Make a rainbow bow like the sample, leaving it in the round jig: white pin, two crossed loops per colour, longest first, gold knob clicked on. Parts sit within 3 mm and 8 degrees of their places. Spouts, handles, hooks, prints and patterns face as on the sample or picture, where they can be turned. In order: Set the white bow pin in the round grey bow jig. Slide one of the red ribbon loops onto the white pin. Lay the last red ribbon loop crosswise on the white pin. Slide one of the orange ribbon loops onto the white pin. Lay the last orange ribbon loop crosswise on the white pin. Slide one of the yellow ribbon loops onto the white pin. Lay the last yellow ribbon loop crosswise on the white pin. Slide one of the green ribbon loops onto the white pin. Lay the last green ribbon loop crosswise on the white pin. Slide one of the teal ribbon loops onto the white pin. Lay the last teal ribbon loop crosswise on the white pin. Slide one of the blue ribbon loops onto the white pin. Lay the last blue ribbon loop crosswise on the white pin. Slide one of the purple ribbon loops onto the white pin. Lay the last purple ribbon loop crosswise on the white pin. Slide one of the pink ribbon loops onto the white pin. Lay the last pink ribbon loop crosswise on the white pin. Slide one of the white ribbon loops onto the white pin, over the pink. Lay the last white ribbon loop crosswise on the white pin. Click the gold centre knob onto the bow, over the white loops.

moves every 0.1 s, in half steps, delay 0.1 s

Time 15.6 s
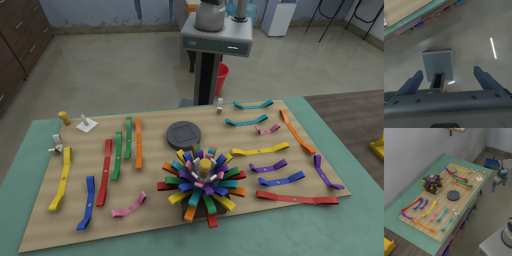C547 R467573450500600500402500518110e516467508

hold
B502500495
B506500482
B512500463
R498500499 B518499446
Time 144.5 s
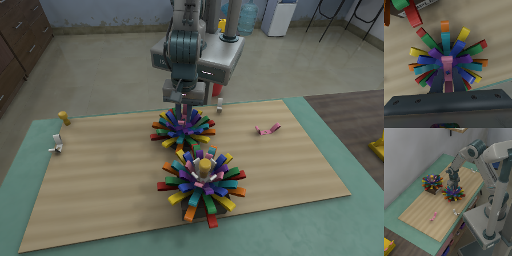C547 R496614362500600500401500511018e501483413

R500512500
R500518500
R500520500
R500526500
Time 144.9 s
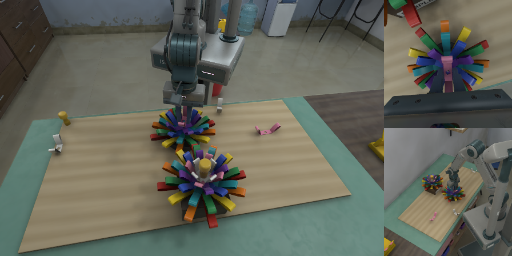C547 R496617362500600500401500511018e501484411

R500526500500500500510
R500518500500500500505
hold
hold
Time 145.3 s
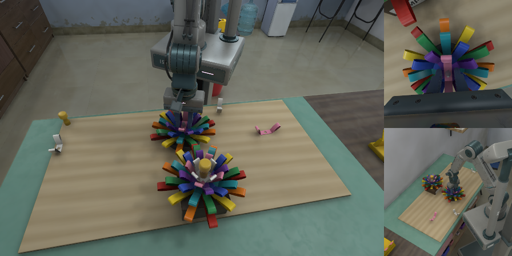C547 R496621362500600500401500511023e501486408

hold
hold
R500480500
R504456501
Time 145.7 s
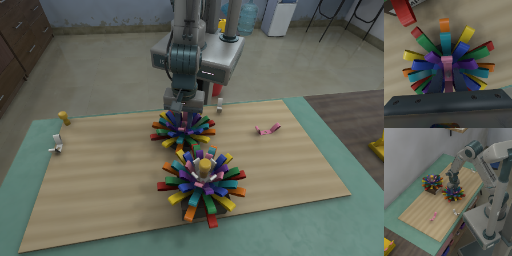C547 R496621362500600500401500511023e501486408

R522438503500496500500
R548438506500490500500
R575458508500488500500
R595484512502488501500
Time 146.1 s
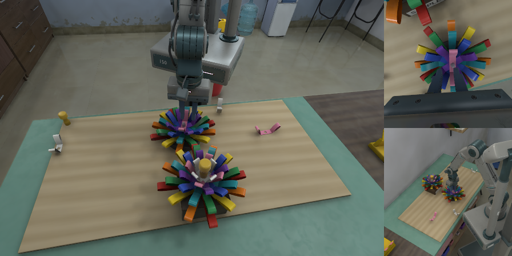C547 R503609363500600499400500507023e505480418

R603504511502488501500
R605514511501488498540
R603520512501488498540
R603522512500488500540
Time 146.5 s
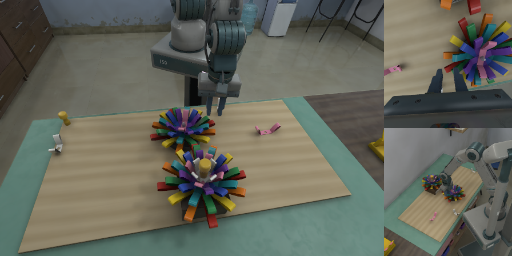C547 R525610365500600500400500498023e514481418

R605524511500488500540
R603524511500488500540
R601524510498488499540
R601524512499488498536
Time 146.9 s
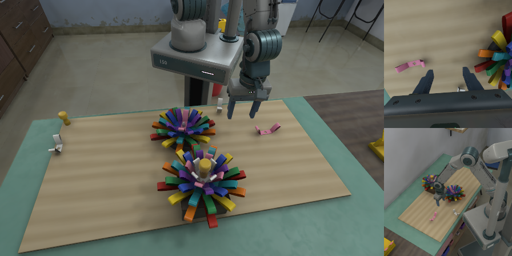C547 R547615367499600500401499489077e526486416

R593524511501488498500
R579522509500488500500
R561520506500488500500
R543518505500488500500
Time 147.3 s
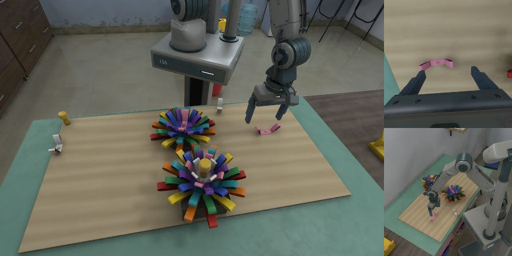C547 R564619369499600500402499481099e534490415

R520510502
hold
hold
hold
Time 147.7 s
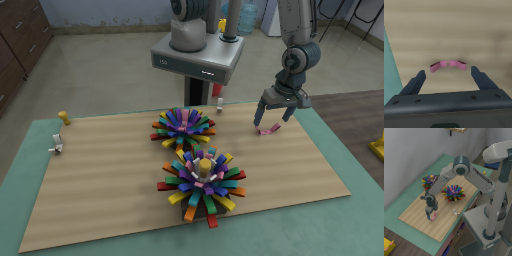C547 R569622370499600500403499476099e538493414

R500518500
R500532500
R500534500500502500500
R498524499
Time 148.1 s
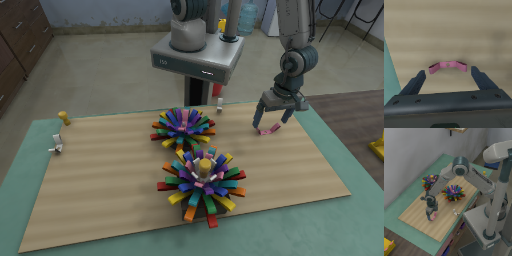C547 R569625370499600500403499476099e539495412

R498512501
hold
R500500500
R500500500500500500487
hold
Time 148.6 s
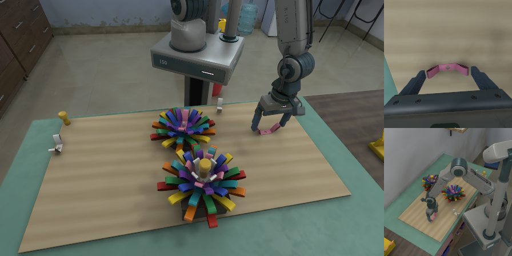C547 R569628370499600500403499477099e540497411

hold
hold
hold
hold
R498478501501502498500
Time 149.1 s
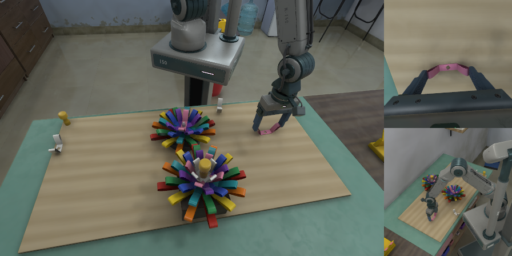C547 R569628370499600500403499477089e540497411

R490456499501506498500
R468438496500508500500
R443434495500510500500
R421440491500510500500
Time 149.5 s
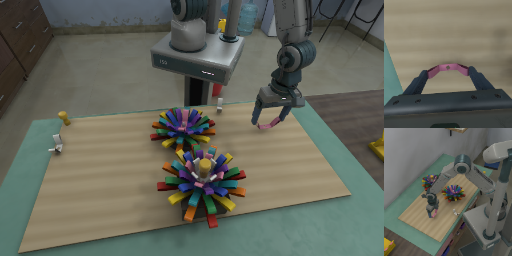C547 R565619369500600500402500481089e536491414

R405450490500512500500
R399462488500512500500
R397470488499510502500
R395476489501510502500
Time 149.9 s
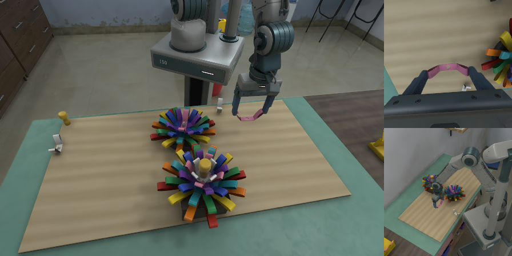C547 R542608367500600500400500490089e520481420

R395476489502512501500
R395476489500512500500
R395478487500510500500
R395482489500510500500
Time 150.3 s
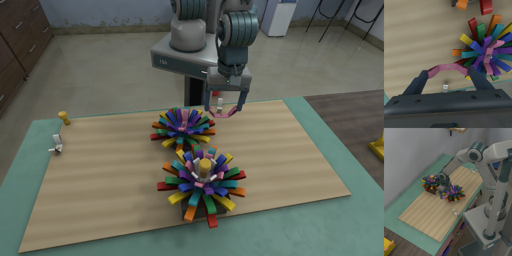C547 R520603365500600500400500498089e509478422

R395488487499512502500
R405500490499512502500
R419514490500510500500
R445528494500510500500
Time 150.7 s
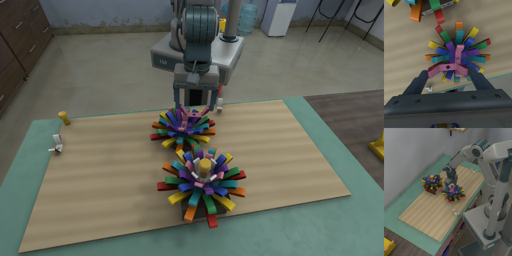C547 R500603362500600500400500506089e502478421

R470532497500510500500
R490522499
R498508499499502502500
hold
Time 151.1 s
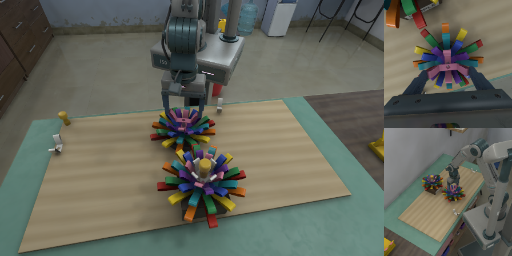C547 R496607362500600500401500511089e500480417

hold
R500504500
R500510500
R500516500e506508487
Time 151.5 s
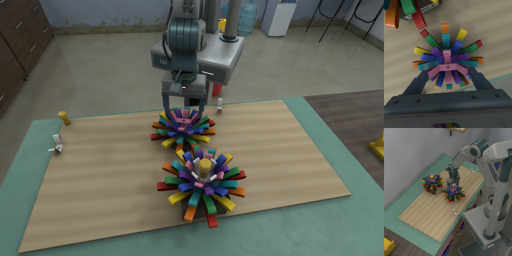C547 R496608362499600500401499511089e501480417

R500520500e507510483
R500522500e503512484
R500522500500500500510e500512485
R500514500500500500506
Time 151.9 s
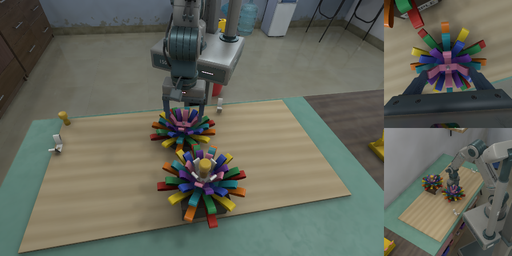C547 R496612362499600500401499511089e502482414

hold
hold
hold
hold
R490480499500510500500
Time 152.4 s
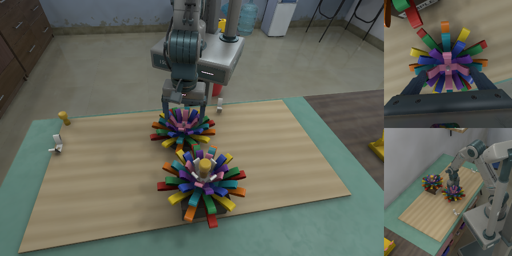C547 R496614362499600500401499511095e502483413

R476464497501520498500
R442466493501528498500
R410482487500532500500
R392498484500534500500
